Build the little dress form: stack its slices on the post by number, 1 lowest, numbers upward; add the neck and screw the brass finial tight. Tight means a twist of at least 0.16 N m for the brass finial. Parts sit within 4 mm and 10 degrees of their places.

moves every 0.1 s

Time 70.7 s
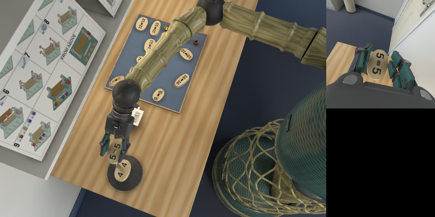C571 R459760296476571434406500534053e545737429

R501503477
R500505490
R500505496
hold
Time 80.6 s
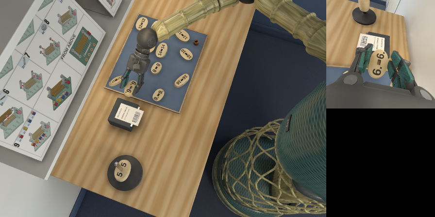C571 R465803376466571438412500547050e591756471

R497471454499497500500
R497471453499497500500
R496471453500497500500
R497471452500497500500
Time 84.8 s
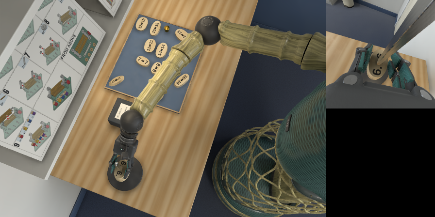C571 R458807289476570433406500534050e547759422

R499505500
R499502500
hold
hold
R499501500500500500510
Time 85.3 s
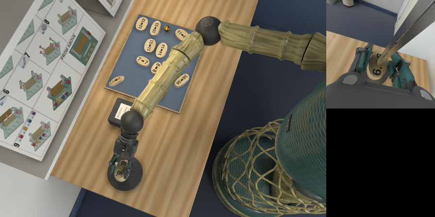C571 R458808289476571433406500534050e547760422

hold
hold
hold
R501497501
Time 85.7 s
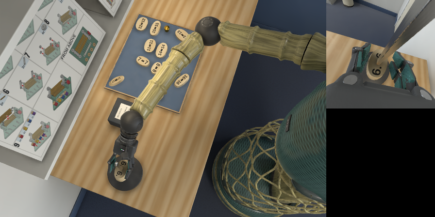C571 R458808289476570433406500534061e547760422

R504494510
R508490521
R511486532
R514485538500501500500
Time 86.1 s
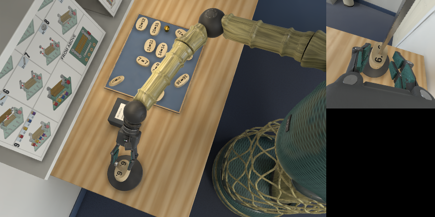C571 R462803300475570434406500535060e550757430

R513488543500505500500e523493538
R511492547500508500500e526496538
R508498549500513499500e528496537
R505503549500516499500e528497534
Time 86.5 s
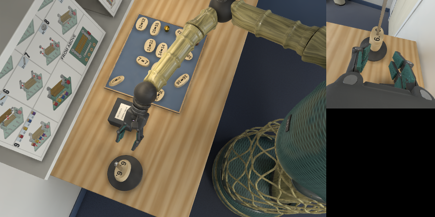C571 R466801320465571438413500549060e561755446

R504507547500518500500e529500531
R503508546500519500500e528503527
R503508546500519500500e529506525
R503508546500519500500
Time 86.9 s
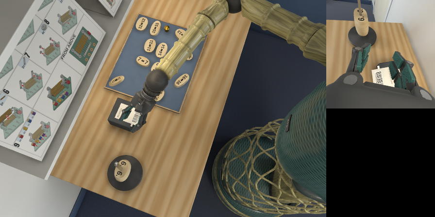C571 R467804341450571450430500571060e574756458

R503508546500519500500
R503509546500519500500e528510518
R503508545500518500500e527512515
R503508546500519500500e526511514
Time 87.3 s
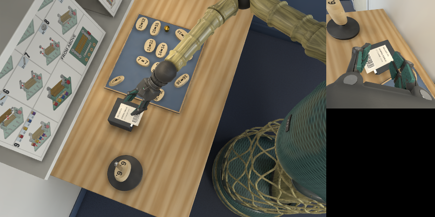C571 R469808361438571466452500588060e586760466

R503508547500519500500e525509513
R503509547500519500500e524510511
R504509546501519500500e522509509
R504509546501519500500e521509508
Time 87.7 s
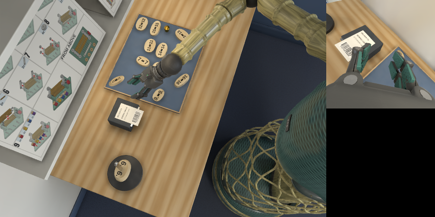C571 R470812381431571485478500598060e596764472

R504510546500519500500
R503511546500519500500
R504513546501519500500
R504513547501520500500e514509503
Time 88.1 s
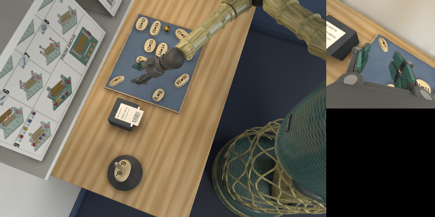C571 R472817402430571505507500600060e604766475

R504514545500519500500e514511502
R504514545500519500500
R503514545501519500500
R503512541501517500500
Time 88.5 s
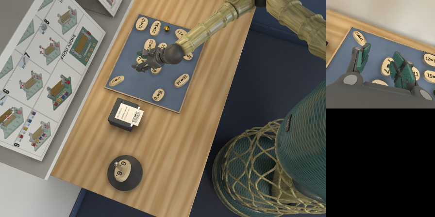C571 R474822421433571524534500594060e610769476

R503510531501513500500
R502508522500510500500e503506499
R501505514500507500500e502506498
R501503509501504500500
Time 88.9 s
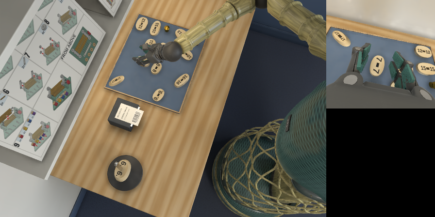C571 R474825430437571532546501589060e611771476

R500501505501502500500
R501501503500502500500
R500500502
R500500501
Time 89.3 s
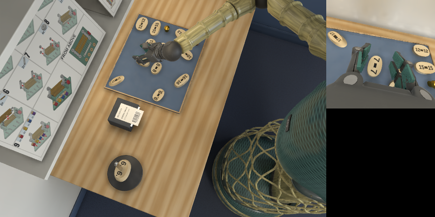C571 R475826432438571534548500588060e612771476

hold
hold
R500508498
R501516496
R501520496
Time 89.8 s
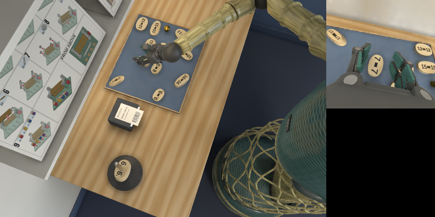C571 R475829431438571534548500588060e611772475

R500518498
R500514500
R500509500
R500505500
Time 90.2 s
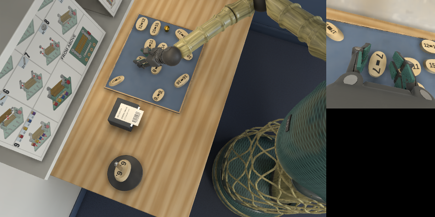C571 R475836431438571534548500588061e611774474

hold
hold
R500500500
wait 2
R500500499500501500478
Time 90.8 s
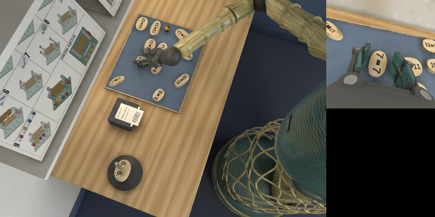C571 R475836431438571534548500588060e611775474

hold
hold
hold
R500497500
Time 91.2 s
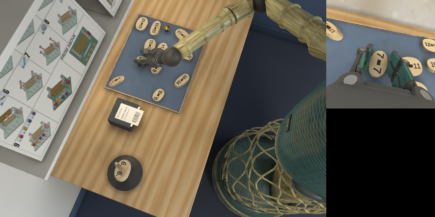C571 R475836431438571534549500587047e611775474

R500487499500499500500e501498502
R500475497500498500500e501493504
R499465487500495500500e498487505
R497461476500491500500e494485504
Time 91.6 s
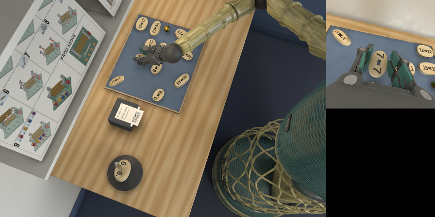C571 R474825427436570531544500590047e611772475

R495465464500486499500e492487503
R494472457500483500500
R494475454500481500500
R494475453500481500500
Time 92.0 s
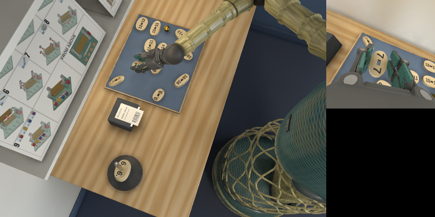C571 R472813409431571514520500598047e607766476

R495476453500481500500e486491497
R495477453500481500500e485492496
R494476453500480500500e483488496
R494475452499480500500e481486495
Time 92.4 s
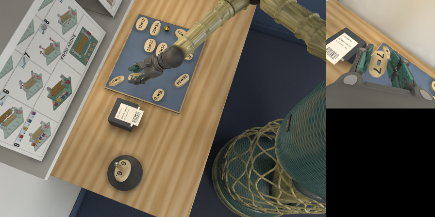C571 R470802389429570495492499600047e600762474

R494476453499480500500e480488493
R495476452500480499500e478488492
R495476453500481500500
R494475452500481500500
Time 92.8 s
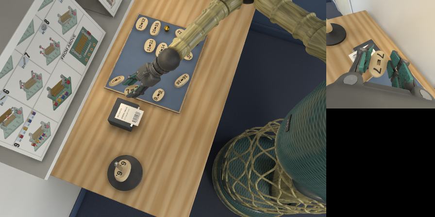C571 R467792369434571475464499593047e590756471

R495476453499481500500e475486488
R495476453499480499500e474487486
R495476454500480500500e473486484
R494476453500481500500e471486481
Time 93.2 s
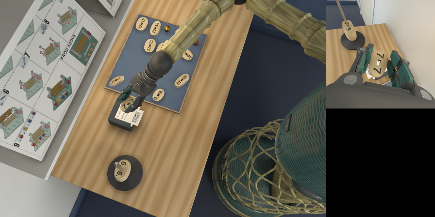C571 R465782349444571457439500579047e579750465

R495476453500481500500e471488479
R495476453500481500500e470487477
R495476454500481500500e470488475
R495476454500481500500e470491472
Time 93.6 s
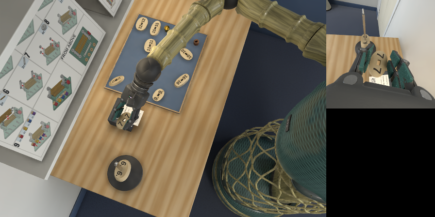C571 R463771329458571443419500559047e566745455

R496476453500481500500e470492469
R496477452499482500500e470494466
R495481450499485500500e470494463
R495485448500489500500e471494461
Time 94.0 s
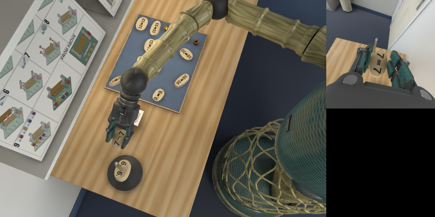C571 R461762308474570434407500537047e553742440

R495491449500494500500e473496460
R495497452500498500500e478499464
R496502466
R498504481
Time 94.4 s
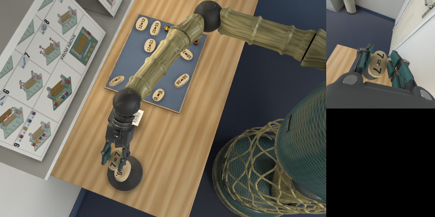C571 R459762291477571433406500534047e543740425

R499504493
R499504498
hold
hold
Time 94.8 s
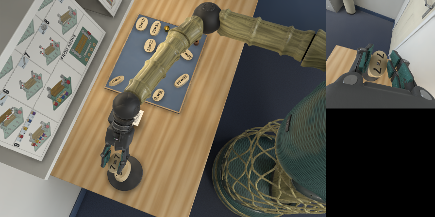C571 R458763290476571433406500534047e543741424

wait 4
R500501500
hold
hold
hold
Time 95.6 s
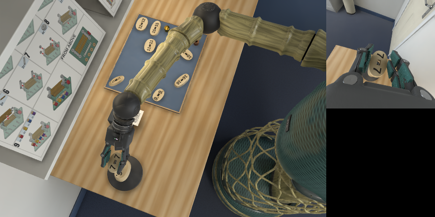C571 R458763290476571433406500534047e543741424

R499503499500501500500
R498507499
R499510499500501500500
R500511499
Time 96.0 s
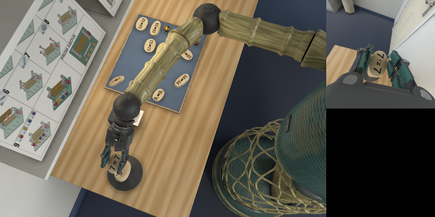C571 R458766289475571434406500535047e543742424

R500509500
R500509500
R500514500
R499523500
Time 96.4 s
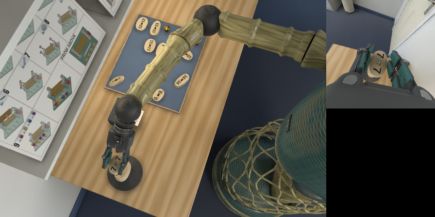C571 R458772289475570433406500535047e543745424

R499531500
R499541500e505523498
R499546500e506526498
R499545500e506523498
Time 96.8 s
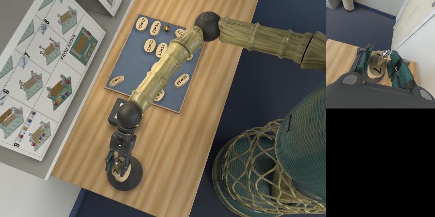C571 R458789289476570433406501535047e545754423

R499542501e506521498
R499539501e506521497
R499529500e504515497
R499518500
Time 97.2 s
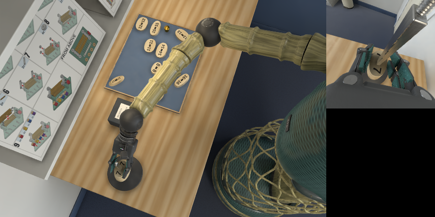C571 R458803289475570433406501535047e547762422

R499509501
R499506500
hold
hold
hold
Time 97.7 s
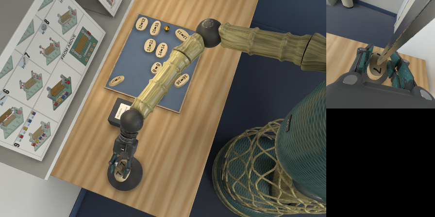C571 R458805289476570433406501535047e548763421

R499500500501500501510
hold
R499500500
hold
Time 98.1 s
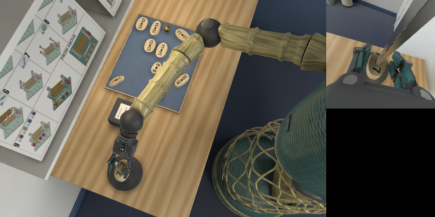C571 R458805290475571434406500535057e548763421

R503497505
R506493515
R510488526
R513485534
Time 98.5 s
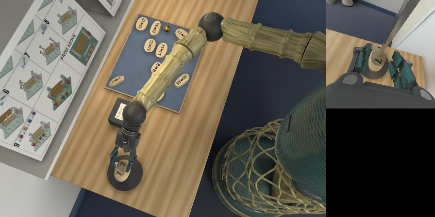C571 R461802298475571434407500536057e550761427

R514487540e521496535
R515491544e525500536
R515498547500501499500
R514505549500502499500
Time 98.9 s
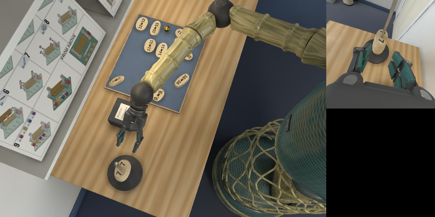C571 R467799317474571434407500537057e560759443

R513510550
R513513551500501500500e534506533
R512514551500502500500
R512514550500502500500
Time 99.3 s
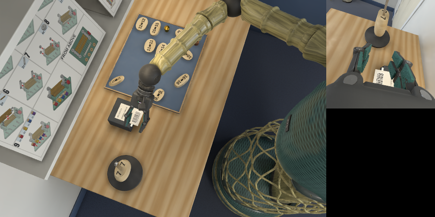C571 R473804339472571435408500539057e575761457

R512513550500502500500
R512514551500502499500e536504525
R512514551500502499500
R513515550500502500500
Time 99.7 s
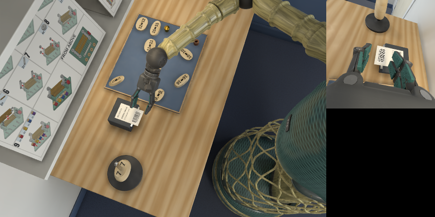C571 R478810361470571436409500542057e590762468

R512514550500502500500
R512514550500502500500e534501518
R512514551500503500500e533501516
R513515551e532500515
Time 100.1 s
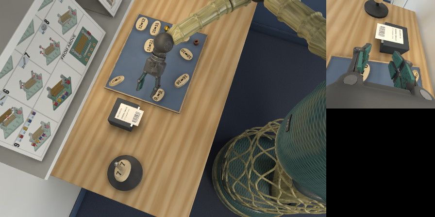C571 R484817383467570437411500546057e605761477

R512513550500502500500e531499514
R512514550501502500500e529498512
R512514549501502499500e527499510
R511513546500502499500
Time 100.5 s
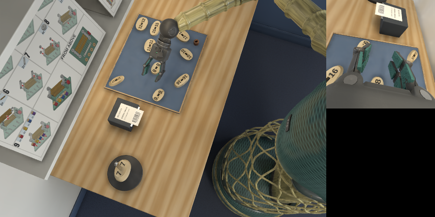C571 R489823405466571438412500548057e618761482

R509511539500502500500
R507508528
R505506518500501500500
R503503513
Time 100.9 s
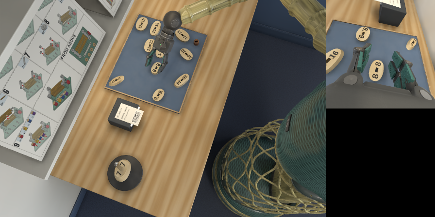C571 R491826416465570438413500550057e624760484

R502501508
R502501505
R501501502
R500500501
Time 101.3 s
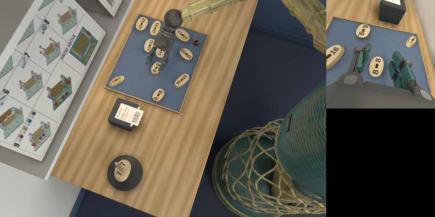C571 R492826419465570438413500550057e626760485

hold
R500500500
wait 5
R500499499
hold
R500499499
hold
hold
R501507501
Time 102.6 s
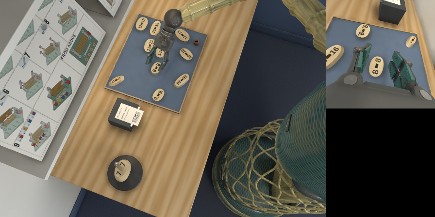C571 R492826419465570439413500550057e626760485

R501515502
R501518501
R501517500
R501512500
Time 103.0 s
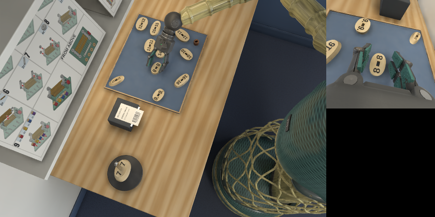C571 R492833419465570438413500550057e626763484

R500507500
R500504500
R500503499
hold
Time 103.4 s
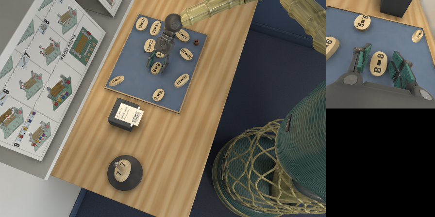C571 R492836419465570438413500550057e625764484

hold
hold
R500500500501500500478
hold
hold
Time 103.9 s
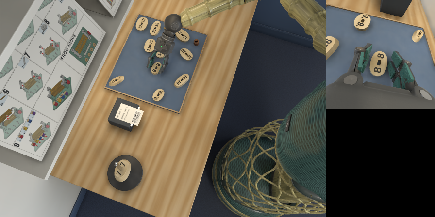C571 R492836419465571439413500550045e625763484

hold
hold
hold
R500493499
R500481498
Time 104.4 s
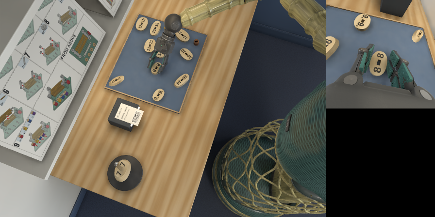C571 R492835419465571439413500550044e625763484

R498469493500499500500e500492503
R496461483
R493463471
R490467461500498500500
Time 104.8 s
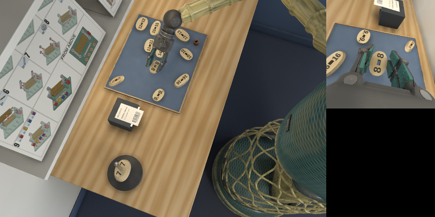C571 R491820413465571439413499549044e623758485

R489472455499497500500
R488473454
R488473453500498500500e471498490
R488473452500498500500e471499489
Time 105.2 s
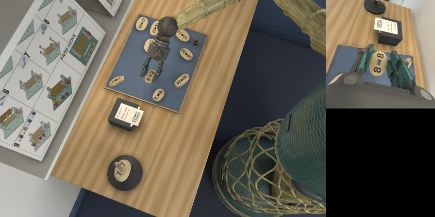C571 R486808393467571437411500546044e612756482

R488474453500498500500e470497488
R488473454500498500500e468495487
R488474453500498500500e468495486
R488473452499498500500e466494484
